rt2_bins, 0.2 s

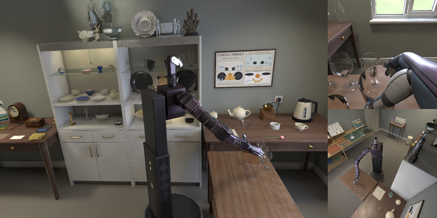R 583 -311 840, 50 41 -77, 64 -77 0, 70, tips 12 0 105, 18 87 105, 3 78 106, -10 79 102, -23 87 86. Base. Camera -634 -1406 1790, 37 86 -35, 91 -42 -6

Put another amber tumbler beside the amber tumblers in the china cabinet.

0 128 128 169 128 128 128 81 128 128 128 128 128 128 128 128 128 128 128 128 128 128 128 128 128 128
